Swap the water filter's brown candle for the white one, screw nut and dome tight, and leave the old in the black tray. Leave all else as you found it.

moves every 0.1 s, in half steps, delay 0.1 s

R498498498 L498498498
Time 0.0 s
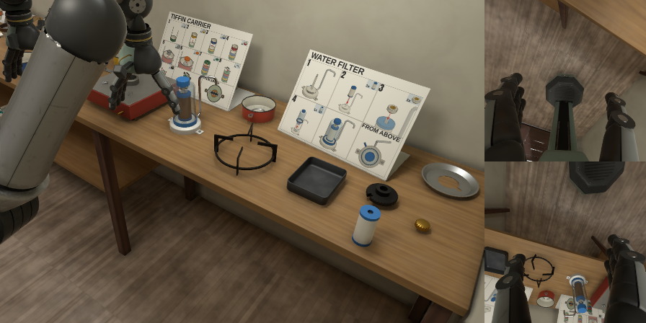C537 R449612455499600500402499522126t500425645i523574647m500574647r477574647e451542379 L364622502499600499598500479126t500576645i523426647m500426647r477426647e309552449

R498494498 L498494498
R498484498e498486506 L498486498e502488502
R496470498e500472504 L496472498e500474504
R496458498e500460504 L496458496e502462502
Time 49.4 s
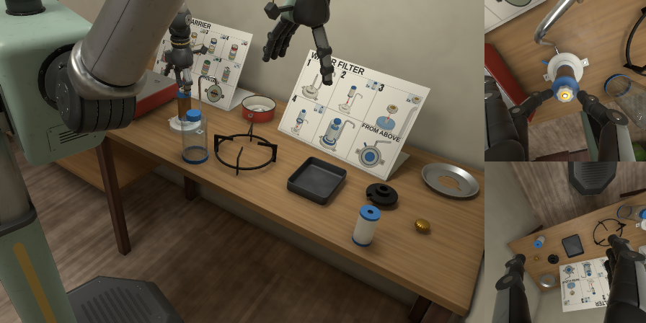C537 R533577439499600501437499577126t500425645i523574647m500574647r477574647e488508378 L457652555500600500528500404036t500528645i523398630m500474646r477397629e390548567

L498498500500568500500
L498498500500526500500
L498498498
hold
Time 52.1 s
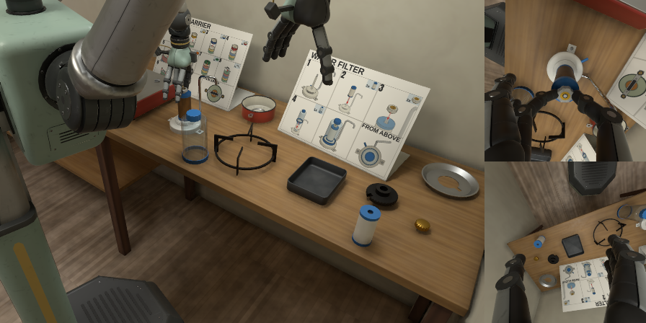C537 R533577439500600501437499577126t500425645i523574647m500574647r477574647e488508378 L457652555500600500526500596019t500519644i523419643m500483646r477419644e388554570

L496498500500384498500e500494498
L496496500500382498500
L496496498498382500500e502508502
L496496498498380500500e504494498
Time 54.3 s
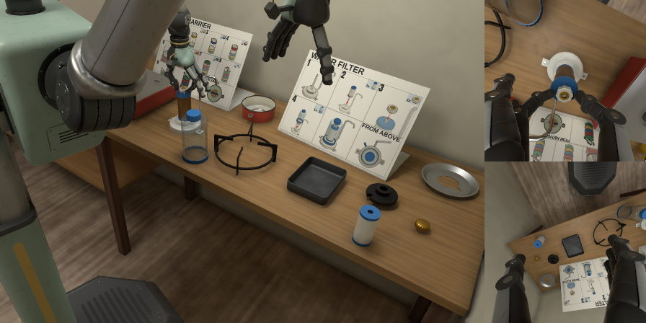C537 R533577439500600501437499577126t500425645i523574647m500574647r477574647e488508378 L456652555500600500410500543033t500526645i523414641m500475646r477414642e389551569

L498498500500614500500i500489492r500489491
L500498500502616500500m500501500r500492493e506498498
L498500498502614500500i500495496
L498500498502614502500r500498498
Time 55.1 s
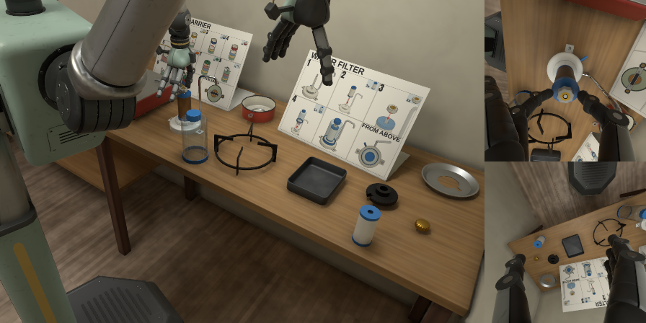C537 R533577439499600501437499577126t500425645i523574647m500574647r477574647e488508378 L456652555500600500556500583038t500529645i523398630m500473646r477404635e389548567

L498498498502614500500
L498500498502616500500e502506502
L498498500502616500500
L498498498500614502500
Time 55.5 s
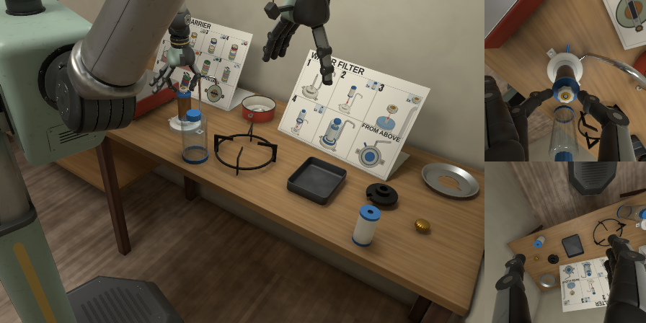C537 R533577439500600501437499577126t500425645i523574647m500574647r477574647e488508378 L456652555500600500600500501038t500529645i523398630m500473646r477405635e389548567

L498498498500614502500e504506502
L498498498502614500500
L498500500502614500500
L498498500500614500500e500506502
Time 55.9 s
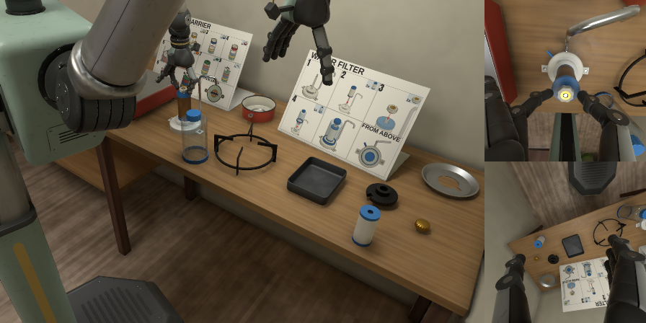C537 R533577439500600501437499577126t500425645i523574647m500574647r477574647e488508378 L456652555500600500574500432038t500529645i523398630m500473646r477405635e390548567

L498498498500606500500
L498500500500566500500
L498498500
L498498498500504500500
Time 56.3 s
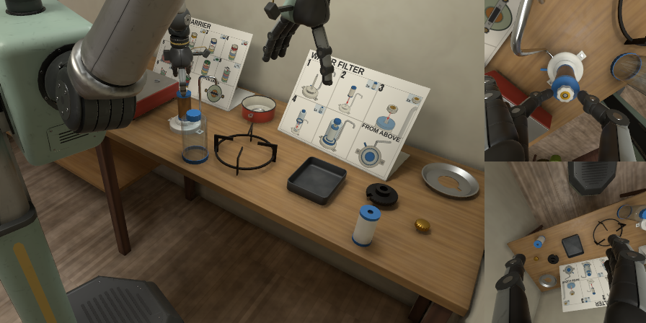C537 R533577439500600501437499577126t500425645i523574647m500574647r477574647e488508378 L456652555500600500512500401038t500529645i523398630m500473646r477405635e389548567

hold
hold
Lt500498500m500501500r500493494
Lt500495500m500505500
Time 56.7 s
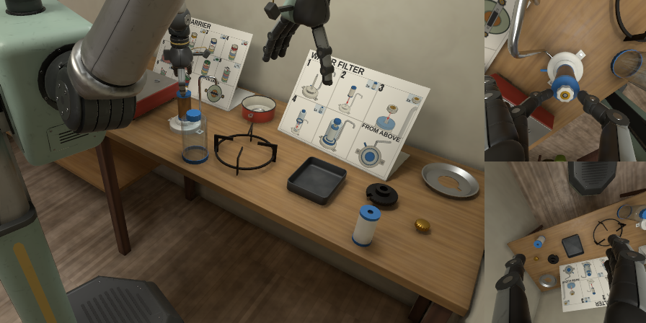C537 R533577439500600501437499577126t500425645i523574647m500574647r477574647e488508378 L456652555500600500510500401037t500528645i523398630m500473646r477404635e389548567

L498498500502498500500t500491500m500508500
Lt500489500m500511500
Lt500496499m500505499
Lt500487495i500502502m500520492r500500499
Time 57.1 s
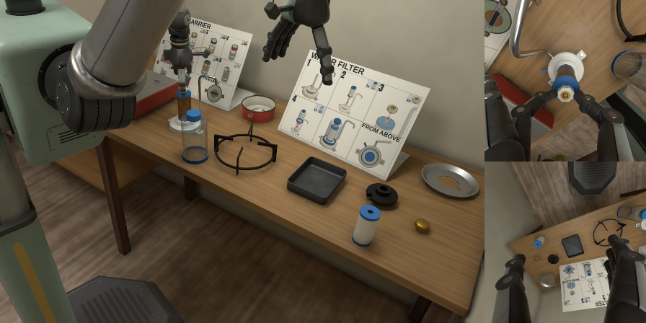C537 R533577439500600501437499577126t500425645i523574647m500574647r477574647e488508378 L456652555500600501511501401023t500521645i523398630m500481647r477400632e390548567

Lt500475487i500505504m500537478r500502502
L500498500500492500500t500467481i500508506m500546467r500505504
L500496498500452500500i500507505m500545469r500505504
L498496500500410498500t500467482i500506505m500546469r500506504
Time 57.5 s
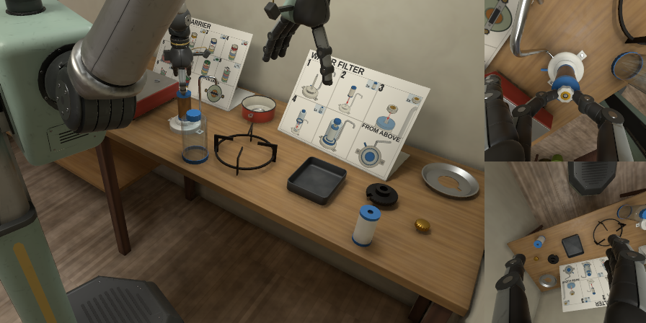C537 R533577439500600501437499577126t500425645i523574647m500574647r477574647e488508378 L456652555500600501526501403019t500519644i523405635m500483645r477405636e390549567

L498496500498390498500i500507504r500505504
L498496500498384498500i500507504r500504503
L498496500500384498500i500506504r500505503e500512504
L498496500500386498500i500507504r500502501
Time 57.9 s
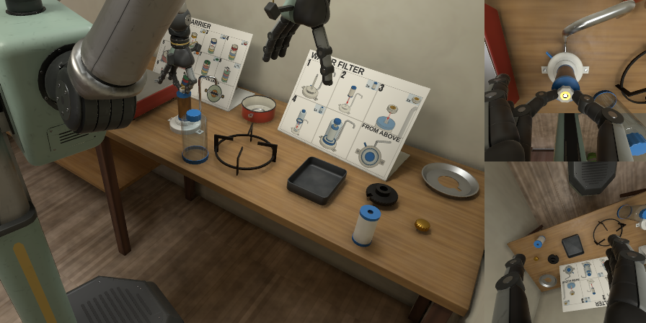C537 R533577439500600501437499577126t500425645i523574647m500574647r477574647e488508378 L457652555500600500589500454019t500519644i523413640m500483645r477411640e389553569

L498496500500386498500
L498496502498384498500r500503501e500512504
L498496502498384498500i500504502r500504502e504496498
L496496500500384500500i500504502r500505503
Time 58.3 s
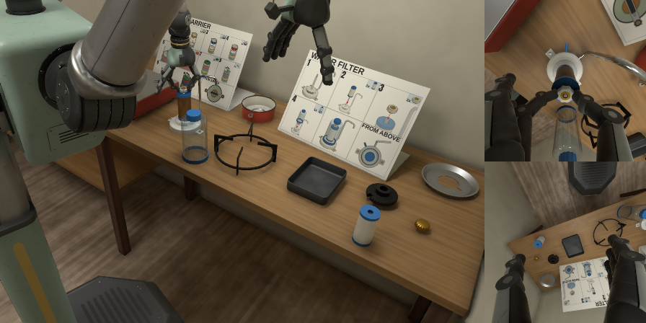C537 R533577439500600501437499577126t500425645i523574647m500574647r477574647e488508378 L457652555500600500596500528019t500519644i523418643m500483645r477414641e388555570

L496496500500386500500r500505503e504506500
L496496502500386498500e500492498
L496496500500386498500
L496496500500386498500e500506502
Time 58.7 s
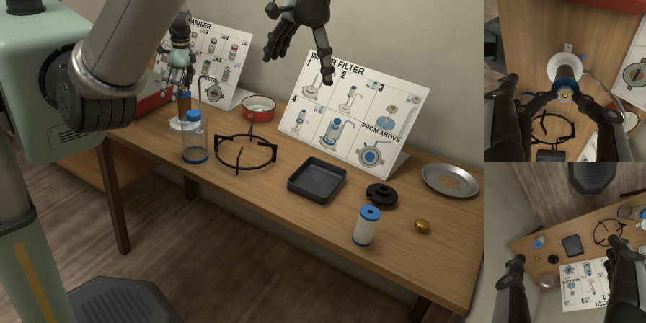C537 R533577439499600501437499577126t500425645i523574647m500574647r477574647e488508378 L457652555500600500542500591019t500519644i523422645m500483645r477419644e389555570

L496496500500384498500e500494498
L496496500500384498500e504492496
L496496500500386500500
L496496498500384500500e504502500
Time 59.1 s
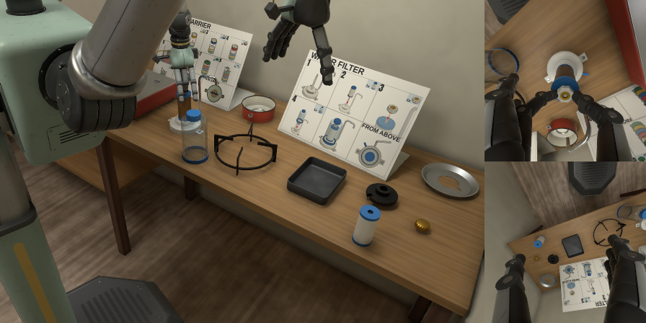C537 R533577439499600501437499577126t500425645i523574647m500574647r477574647e488508378 L457652555500600501450500586019t500519644i523422645m500483645r477420645e389555570

L496496498500384498500e502494498
L496496498500386498500
L496496498498386498500e502502500
L496496498498392500500e504490496
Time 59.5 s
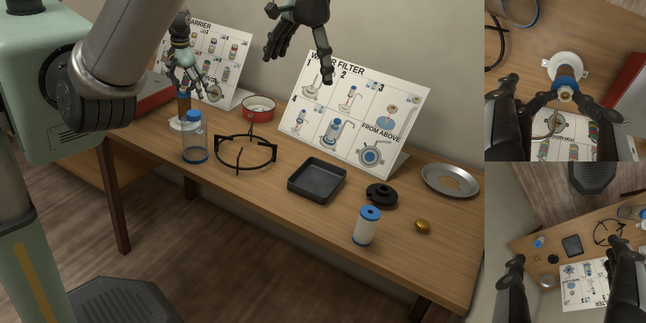C537 R533577439500600501437499577126t500425645i523574647m500574647r477574647e488508378 L457652555500600501404500529019t500519644i523422645m500483645r477420645e388555570

L496496498500432500500
L498496498500476500500
L498496498500496500500
hold
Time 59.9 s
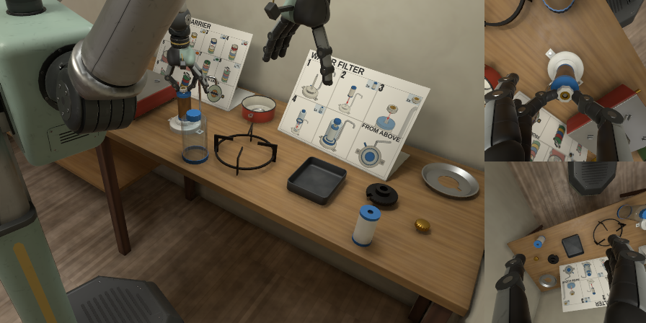C537 R533577439499600501437499577126t500425645i523574647m500574647r477574647e488508378 L457652555500600500401500488019t500519644i523422645m500482646r477420645e388554570

hold
Lt500475488m500538478
Lt500491497m500514495
Lt500501500m500500501
Lm500499500
hold
L498498498500510500500t500500499
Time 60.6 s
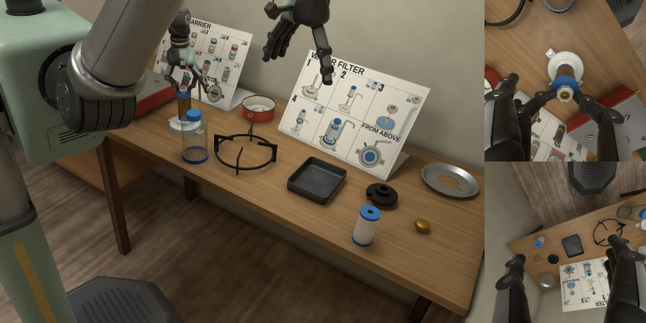C537 R533577439500600501437499577126t500425645i523574647m500574647r477574647e488508378 L457652555500600500401500488023t500521644i523422645m500480647r477420645e388554570

L498498498500548500500t500502499m500499499
L498498498500590502500t500507500i500492496m500495500r500493496e508484494
L498500500502610502500t500508501i500486492m500493500r500488493
L498500500502614500500t500506501i500483489m500494500r500484489
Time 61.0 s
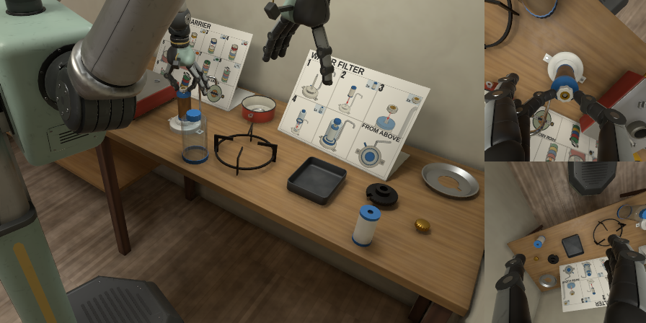C537 R533577439500600501437499577126t500425645i523574647m500574647r477574647e488508378 L456652555500600500403500523028t500523644i523420645m500478646r477418644e389552569

L498498498500614500500t500502501i500487491m500498500r500486490e506482492
L498498498500614500500i500489492r500490492
L498498500502614500500i500493494r500494495
L498500500502614502500i500496496r500497497e508500498
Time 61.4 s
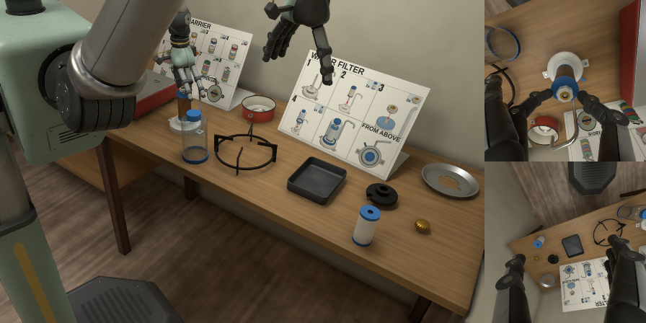C537 R533577439500600501437499577126t500425645i523574647m500574647r477574647e488508378 L457652555500600500453500588037t500528645i523402633m500473646r477401632e389549568

L498498498502614502500r500498498
L498500498502614500500e504502500
L498498500502612500500i500498498r500499499e500504502
L498498500500614502500
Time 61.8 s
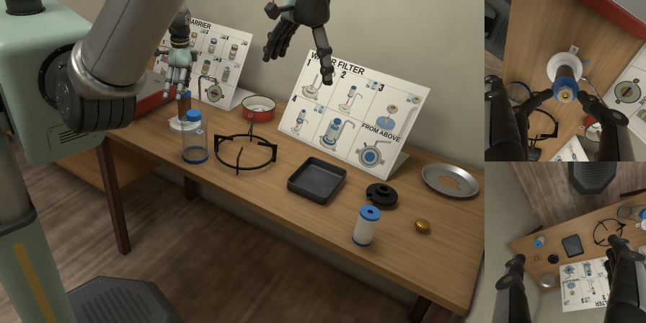C537 R533577439500600501437499577126t500425645i523574647m500574647r477574647e488508378 L457652555500600501546499589037t500528645i523402633m500473646r477398629e389548567

L498498498500614502500i500498498e504504500
L498498498502616500500
L498500500502614500500
L498498500502612500500e504504500
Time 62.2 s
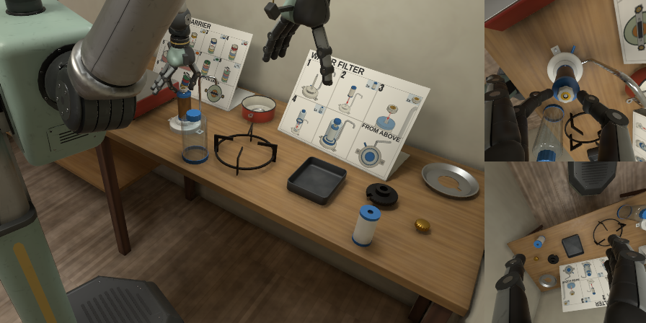C537 R533577439499600501437499577126t500425645i523574647m500574647r477574647e488508378 L456652555500600500594500534037t500528645i523404635m500473646r477398629e389548567

L498498498500612502500
L498498498500614502500
L500498500502614500500e502506502
L498498498502614500500
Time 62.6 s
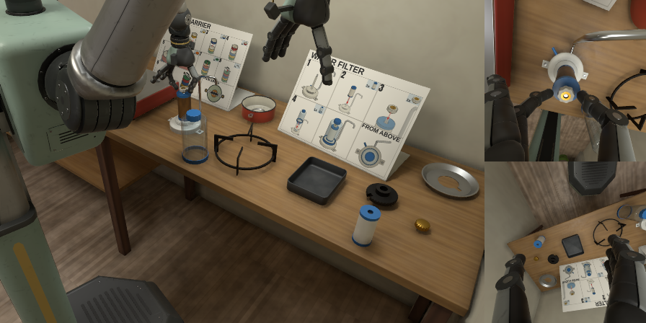C537 R533577439500600501437499577126t500425645i523574647m500574647r477574647e488508378 L457652555500600501582500442037t500528645i523404635m500473646r477398629e390548567

L496500498500612500500
L498498498500608502500e502504502
L498498498500566500500
L498500500500524500500
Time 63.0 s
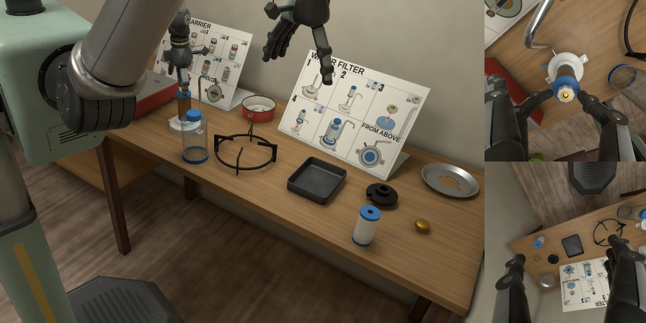C537 R533577439500600501437499577126t500425645i523574647m500574647r477574647e488508378 L456652555500600500523500403037t500528645i523404635m500473646r477398629e390548567

hold
hold
L498498498t500498500i500493494m500501500
Lt500495500m500504500
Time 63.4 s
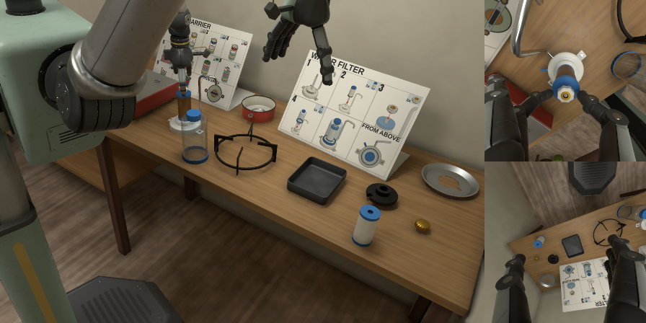C537 R533577439500600501437499577126t500425645i523574647m500574647r477574647e488508378 L456652555500600500513500401036t500528645i523404635m500473646r477398629e389548567

Lt500491500m500508500
Lt500489500m500510500
L498498498500498500500t500495500m500510500
Lt500501500m500501500
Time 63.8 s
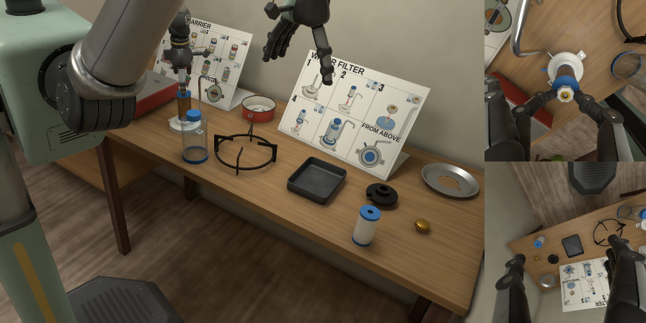C537 R533577439500600501437499577126t500425645i523574647m500574647r477574647e488508378 L456652555500600500513500401023t500521645i523400631m500480647r477398629e389548567

Lt500487494i500499499m500519492r500502502
L498500500500492500500t500473487i500502502m500536479r500504504
L498498498500452500500t500465480i500505504m500547467r500506505
L498496498500408498500i500507505r500506505
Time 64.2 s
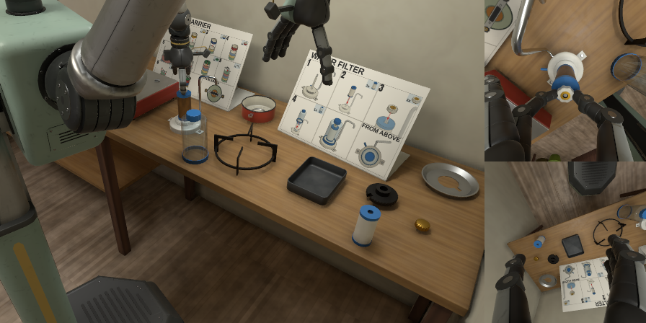C537 R533577439500600501437499577126t500425645i523574647m500574647r477574647e488508378 L456652555500600500528500404019t500519644i523402633m500482646r477401632e390549568

L498498500500388498500i500507505r500506505
L498496500500386498500i500507505r500506505
L498496500500382500500i500507504r500507505
L498496500498384500500i500507504e502514504
